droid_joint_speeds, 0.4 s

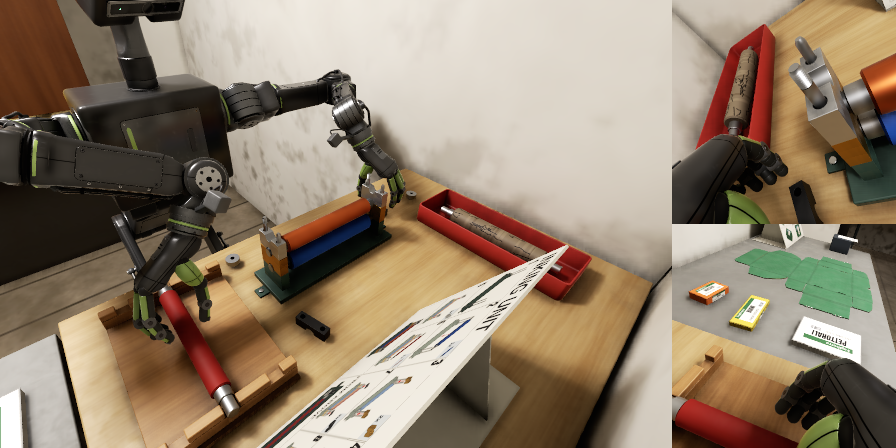R joints 116 19 -116 106 -97 102 -1, 493 -149 895, 43 -1 -90, -2 -100 0, 40, tips 15 20 124, 21 74 125, 4 74 125, -13 75 122, -27 77 109. L joints 127 89 -123 129 61 -75 63, 403 385 866, -1 0 -100, -94 -34 1, 75, tips 15 -2 125, 21 -91 125, 4 -91 126, -13 -92 122, -27 -90 109. Torso joints 284. Base. Camera 867 -193 1321, -59 55 -60, 67 75 3

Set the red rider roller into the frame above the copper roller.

[-0.14, -0.06, -0.07, -0.04, -0.09, -0.06, 0.10, 0.58, 0.000, 0.000, 0.000, 0.000, 0.000, 0.000, 0.000, 0.000, 0.000, 0.000, 0.000, 0.000, 0.000, 0.000, 0.000, 0.00, 0.00, 0.00, 0.00, 0.00, 0.00, 0.00, 0.22, 0.000, 0.000, 0.000, 0.000, 0.000, 0.000, 0.000, 0.000, 0.000, 0.000, 0.000, 0.000, 0.000, 0.000, 0.000, 0.000, 0.000, 0.000, 0.000]
